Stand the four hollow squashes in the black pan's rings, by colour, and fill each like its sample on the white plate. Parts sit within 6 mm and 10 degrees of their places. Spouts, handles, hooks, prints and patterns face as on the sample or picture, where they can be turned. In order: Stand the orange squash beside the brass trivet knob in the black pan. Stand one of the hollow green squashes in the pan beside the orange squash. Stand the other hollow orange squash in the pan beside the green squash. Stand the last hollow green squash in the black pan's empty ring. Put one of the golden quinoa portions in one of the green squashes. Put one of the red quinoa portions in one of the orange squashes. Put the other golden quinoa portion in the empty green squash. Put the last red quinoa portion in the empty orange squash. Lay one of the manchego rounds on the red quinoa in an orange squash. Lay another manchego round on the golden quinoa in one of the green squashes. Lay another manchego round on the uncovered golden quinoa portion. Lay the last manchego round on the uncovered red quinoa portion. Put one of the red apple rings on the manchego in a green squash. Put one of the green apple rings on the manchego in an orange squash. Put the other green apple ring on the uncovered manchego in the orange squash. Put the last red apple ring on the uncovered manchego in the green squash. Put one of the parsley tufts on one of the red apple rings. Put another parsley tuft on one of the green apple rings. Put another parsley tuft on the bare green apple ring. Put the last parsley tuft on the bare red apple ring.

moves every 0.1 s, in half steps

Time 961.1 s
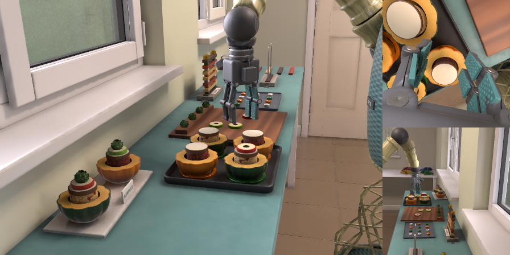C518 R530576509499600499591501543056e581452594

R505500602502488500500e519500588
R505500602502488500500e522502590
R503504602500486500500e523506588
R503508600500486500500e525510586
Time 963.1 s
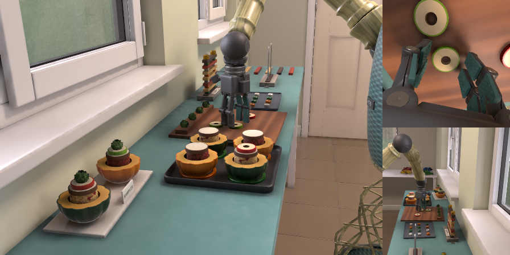C518 R532596557500600500577500564056e585463634

R500514498
R500506498
hold
R500500500500500500485
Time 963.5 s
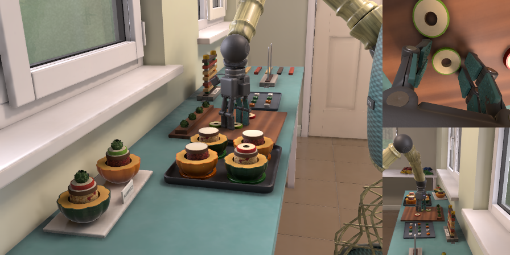C518 R531598557500600500577500564056e584463633

hold
hold
hold
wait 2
R502484500
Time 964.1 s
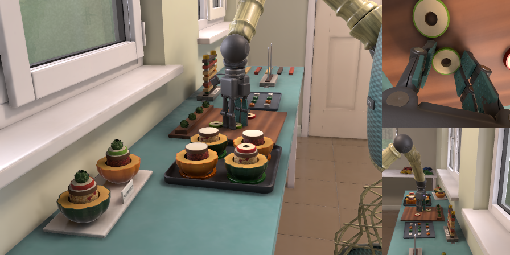C518 R531598557500600500577500564042e584463633

R499464496
R493440481e519486504
R485428462e513484492
R474436439e496484466
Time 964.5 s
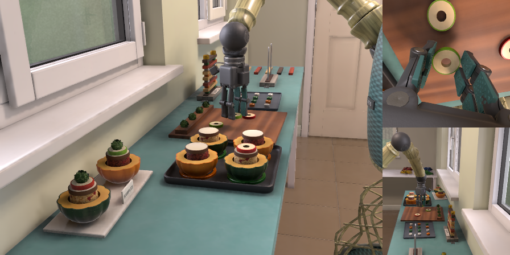C518 R531588554500600500577500564042e588460633

R468450419e479488444
R464468410e467496432
R462478406e460502426
R462486404e458508425
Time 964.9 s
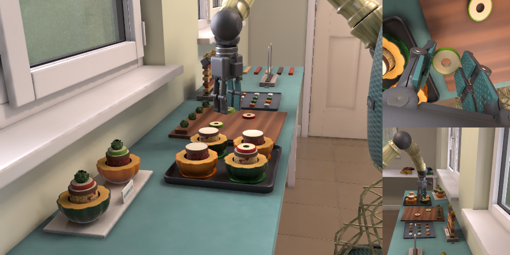C518 R522578534500600500577500564042e581459619

R462492404e458512423
R462498404e460516420
R462500404e462518420
R462500404e464522422
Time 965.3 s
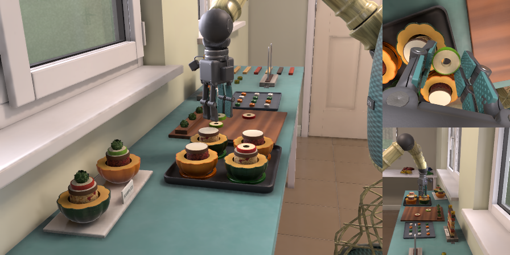C518 R514577513500600500577499564042e572462601

R462500406e466524422
R462500406e468526421
R462500404e470530419
R464500406e473532419
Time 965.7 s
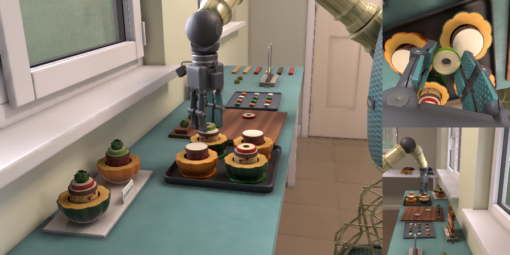C518 R505577492500600500577499564042e565468584

R467500412e478532424
R473500433e485524443
R482500456
R492500481
